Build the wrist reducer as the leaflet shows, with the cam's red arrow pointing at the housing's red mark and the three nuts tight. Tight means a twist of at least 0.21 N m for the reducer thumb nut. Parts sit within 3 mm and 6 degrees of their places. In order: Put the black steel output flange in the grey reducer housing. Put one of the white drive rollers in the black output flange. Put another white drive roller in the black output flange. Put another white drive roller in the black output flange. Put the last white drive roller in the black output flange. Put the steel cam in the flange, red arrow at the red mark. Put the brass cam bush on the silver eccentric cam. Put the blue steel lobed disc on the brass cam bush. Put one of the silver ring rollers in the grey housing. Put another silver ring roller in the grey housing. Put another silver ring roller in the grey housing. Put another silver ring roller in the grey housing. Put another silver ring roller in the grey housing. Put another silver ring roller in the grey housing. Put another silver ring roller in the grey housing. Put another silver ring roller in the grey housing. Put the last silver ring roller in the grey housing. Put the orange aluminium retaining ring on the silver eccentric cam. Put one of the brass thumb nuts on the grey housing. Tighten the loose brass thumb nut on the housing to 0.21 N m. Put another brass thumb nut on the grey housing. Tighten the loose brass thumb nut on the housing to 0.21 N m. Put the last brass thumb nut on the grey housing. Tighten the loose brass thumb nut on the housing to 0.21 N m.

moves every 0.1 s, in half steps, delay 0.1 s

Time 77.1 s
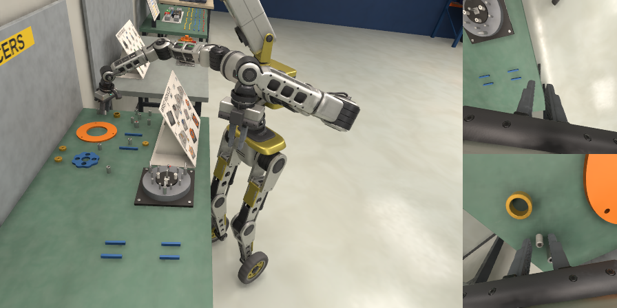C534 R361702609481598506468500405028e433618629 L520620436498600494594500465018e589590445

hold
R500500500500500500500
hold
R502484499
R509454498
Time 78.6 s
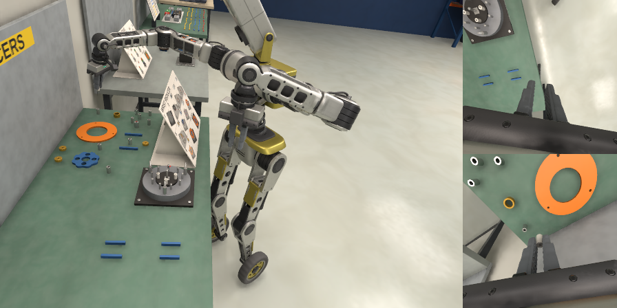C534 R365657588481598505475500403011e433604629 L520620436498600494594500465018e589589445

R538440417500494500500e491470467
R554460412500492498500e493476470
R564480412500492498500e494480472
R568492413500494500500
R570498414500494500500
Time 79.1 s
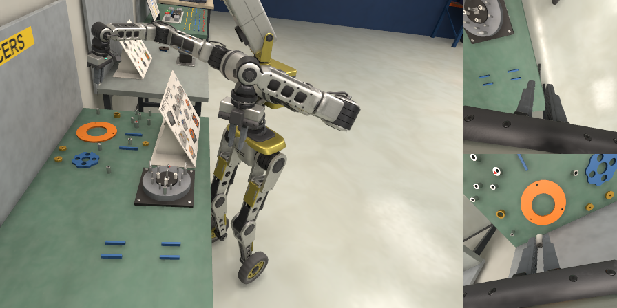C534 R377643566481598504482500402011e431597621 L520620436498600494594500465018e589589445

R572502412500492500500
R574502413498492500500
R574500413499494498500
R572500414500494498500
R570500412500494500500
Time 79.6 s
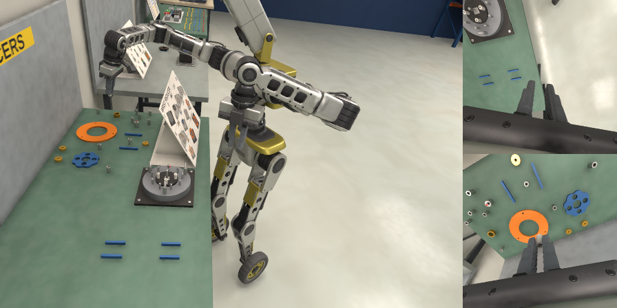C534 R396643543480598503488500401011e429595610 L520620436498600494594500465018e589589445

R572500412498494500500e500482430
R572500414498494500500
R572500414500492500500
R572502414500492500500
R574504415500494500500
